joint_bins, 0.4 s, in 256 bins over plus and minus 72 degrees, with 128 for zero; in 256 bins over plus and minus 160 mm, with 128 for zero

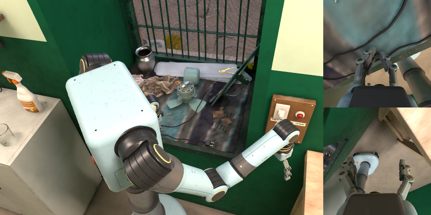R joints 30 0 86 0 -115 0, 516 -241 248, 0 0 -100, 0 -100 0, 104. L joints -21 20 98 19 -76 12, 234 352 12, 1 0 -100, 17 -99 0, 10. Torso joints 553. Camera -50 -677 1342, 21 65 -73, 90 -43 -12

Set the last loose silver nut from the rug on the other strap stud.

128 128 128 128 128 128 255 128 128 129 128 127 128 17 128
